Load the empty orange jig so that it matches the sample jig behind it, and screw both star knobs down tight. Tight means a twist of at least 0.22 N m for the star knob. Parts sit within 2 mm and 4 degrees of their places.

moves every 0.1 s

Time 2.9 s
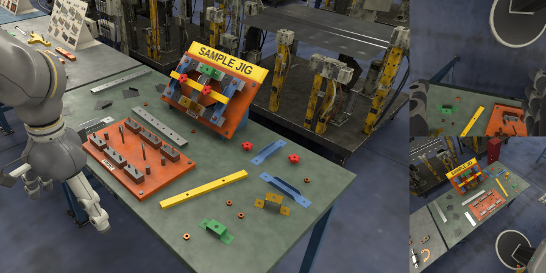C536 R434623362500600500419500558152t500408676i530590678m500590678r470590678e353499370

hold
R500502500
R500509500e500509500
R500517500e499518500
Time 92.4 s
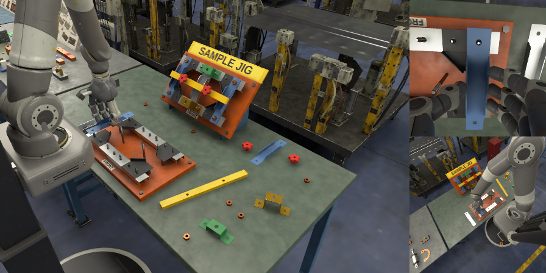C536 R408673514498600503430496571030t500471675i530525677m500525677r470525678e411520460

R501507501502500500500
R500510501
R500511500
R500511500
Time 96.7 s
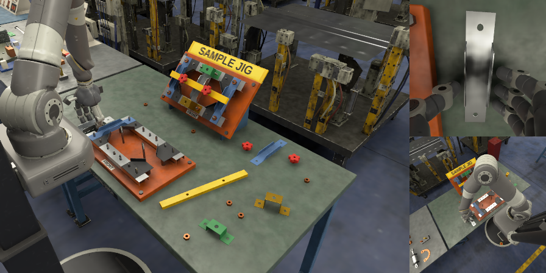C536 R383694539498600503431497572053t500460676i530537678m500537678r470536678e402538493

Rt500504500i500496500r500495500
Rt500504500i500496500m500496500r500495500
Rt500504500i500496500m500496500r500495500
Rt500504500i500496500m500496500r500495500
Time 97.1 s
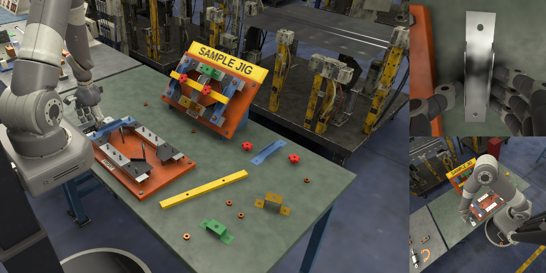C536 R383694539498600503431497572044t500465676i530532678m500532678r470530678e402538492

Rt500504500i500496500m500496500r500495500
Rt500504500i500496500m500496500r500499500
Rt500499501i500496501m500496501r500501500
Rt500500501i500501500m500501500r500499499
Rt500509498i500497499m500496499r500494499
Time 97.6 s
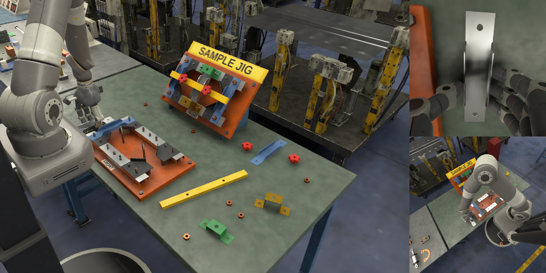C536 R383694539498600503431497572040t500466676i530529678m500529678r470529678e402538492

R501496499t500519494i500492497m500492497r500490497
R501489499t500525491i500488496m500488496r500487496
R505478496t500523492i500488497
R511470490t500523492i500487497m500487497r500486497
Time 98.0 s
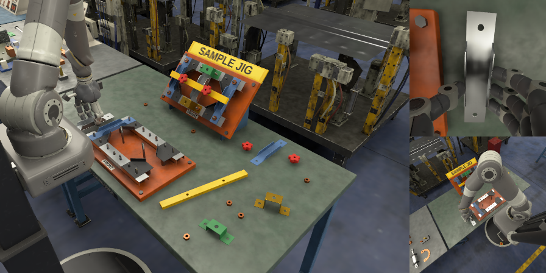C536 R384688537498600503431497572036t500469675i530529677m500528678r470528678e403535488

R522465482
R531463474
R536466469
R539470467
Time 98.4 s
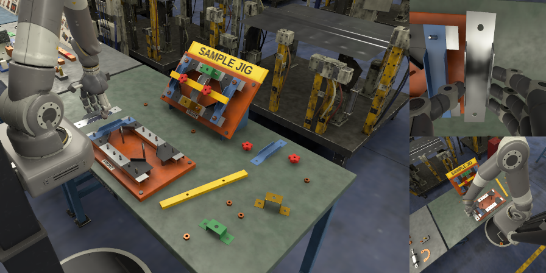C536 R398672526498600504431496572036t500469675i530528678m500528678r470528678e409524470

R540475466
R542479464
R543483463
R543488462
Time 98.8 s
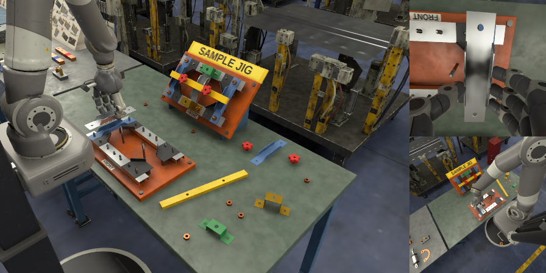C536 R417664511498600504431496572036t500469675i530528678m500528678r470528678e409517451

R543497462
R540506464499499500500
R534515469
R527522474
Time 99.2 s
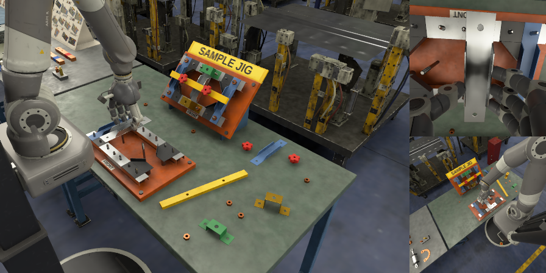C536 R433668496497600503430496571036t500469675i530528678m500528678r470528678e412516444

R517524482
R508521491
R502512497
hold
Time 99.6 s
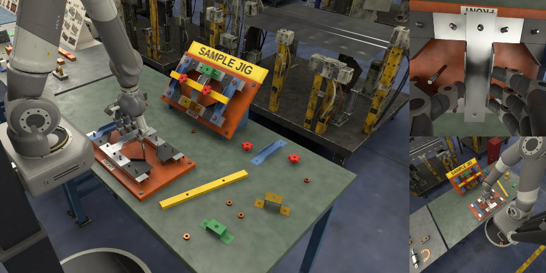C536 R437675492497600503430496571036t500469675i530528678m500528678r470528678e420519448

hold
hold
R501502500500500501500
R501506500
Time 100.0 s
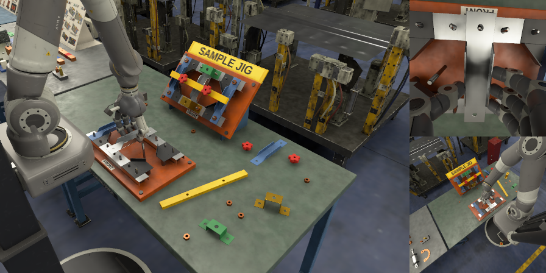C536 R437676492497600503430496571036t500469675i530528678m500528678r470528678e420519448

R501508500501499501500
R500509500
R500508500500500500500
R500508500
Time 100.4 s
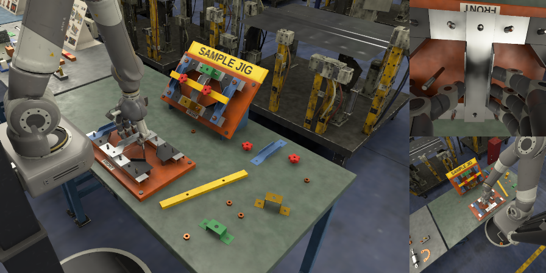C536 R437680492496600503429495571036t500469675i530528678m500528678r470528678e424521451

hold
hold
hold
R500500500t500512497i500494498m500493498r500493498
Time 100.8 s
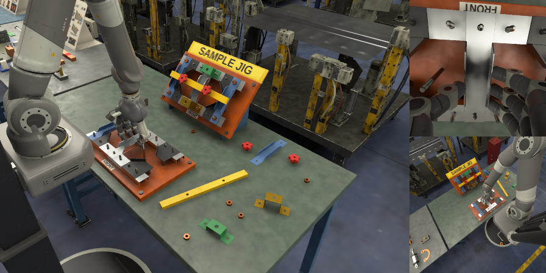C536 R437681492496600503429495571036t500469675i530528678m500528678r470528678e425522452

Rt500499500i500499500m500499500r500499500
Rt500499500i500501500m500502500r500501500
Rt500498500i500503500m500503500r500503500
Rt500497500i500504500m500504500r500504500
Rt500495500i500506500m500506500r500507500
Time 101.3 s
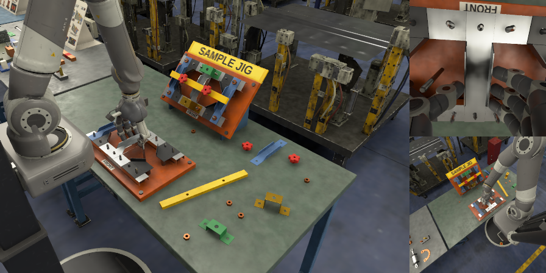C536 R437681492496600503429495571043t500465676i530531678m500531678r470531679e425522452

R500500500
Rt500498500
hold
hold
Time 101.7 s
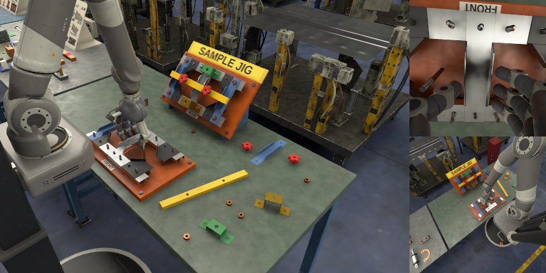C536 R437681492496600503430495571051t500462676i530536678m500536678r470536679e425522452

R500494500
R500484500
R503479499500503500500
R509481499500507500500
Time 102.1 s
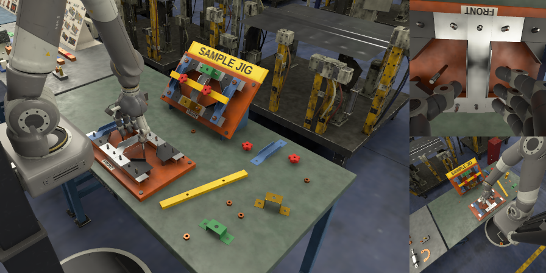C536 R438674492497600504432495573051t500462676i530536678m500536678r470536679e421519447

R520486500500514500500
R533491500500522500500
R542495499500529501500
R547498498499534501500
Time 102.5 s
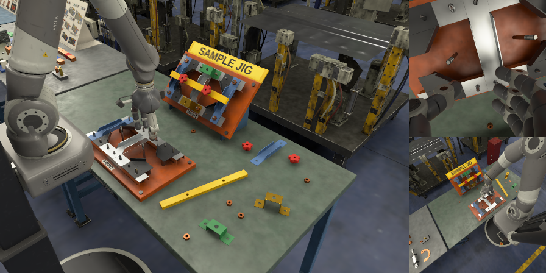C536 R453671492497600505463495593051t500462676i530536678m500536678r470537679e421519445

R550500498499536500500t500497500i500502500m500503500r500502500
R550500498500536499500
R550500497500536499500i500502500
R551499497499536499500
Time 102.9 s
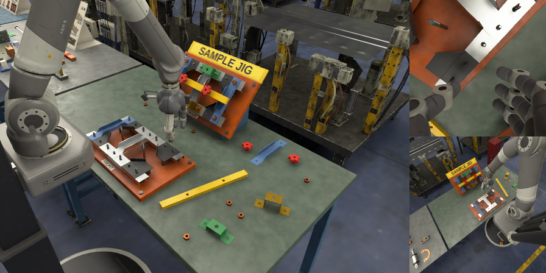C536 R475671492500600504518496598056t500460676i530538678m500539678r470538679e429523448

R550499497499536499500
R550500498500536499500
R550501497500536499500
R551502498500536499500
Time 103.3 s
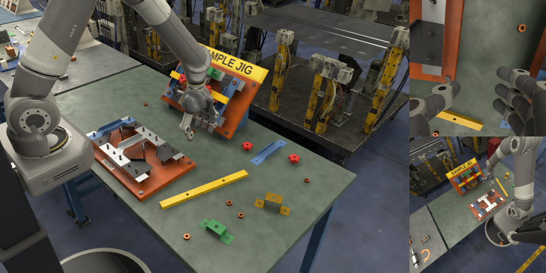C536 R498671491502600503567496574056t500459676i530538678m500539678r470538679e437528454

R551503499500536499500
R551505500500535499500
R551507500500535499500
R552508500500536499500
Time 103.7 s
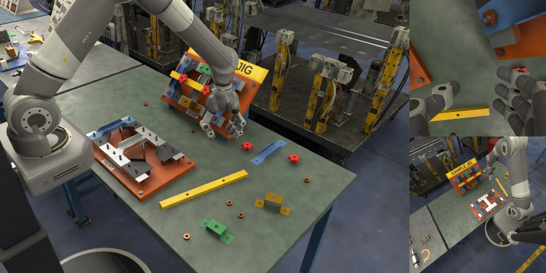C536 R521673491503600501596497527056t500459676i530538678m500539678r470538679e447538461

R552510502500536499500
R551511503500536499500
R552512503500536499500
R552513503500536499500
